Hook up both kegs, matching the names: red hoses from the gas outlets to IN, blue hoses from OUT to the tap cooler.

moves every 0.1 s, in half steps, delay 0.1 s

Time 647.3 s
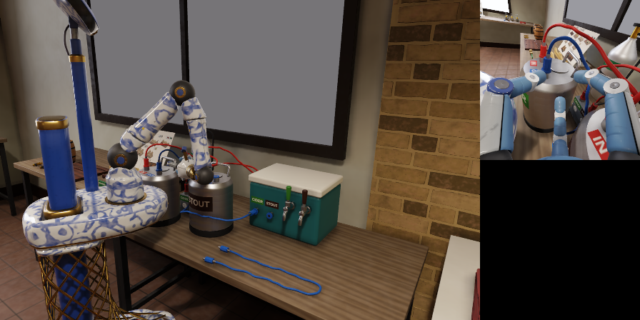C515 R433602610444508583578540548045t500469647i526516647m474516647e448520574

R563530425457546533500e501498473
R567544426457548529500
R567554428456548527500
R567562428454550525500
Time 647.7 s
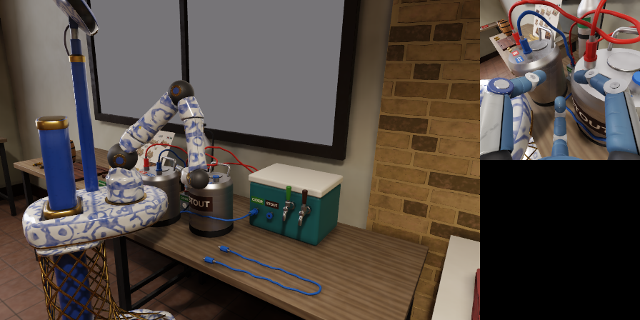C515 R447610595471525592575566506045t500470647i526516647m474515647e448520567

R568566430454552525500
R565564438454550523500
R561558445452548526500
R558552454450546526500e490492541
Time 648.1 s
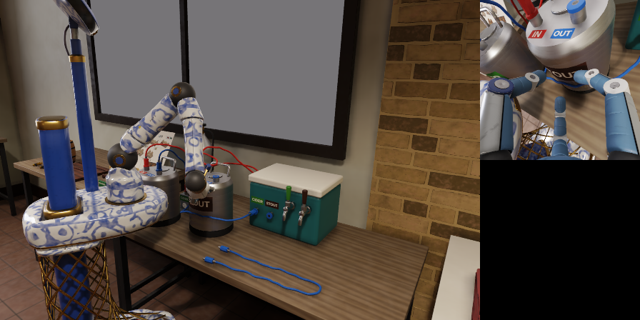C515 R462624581496552585555573458045t500470647i526516647m474515647e450521565

R556548461450546526500
R553546467450546528500
R551542470450546528500
R550540474451546530500
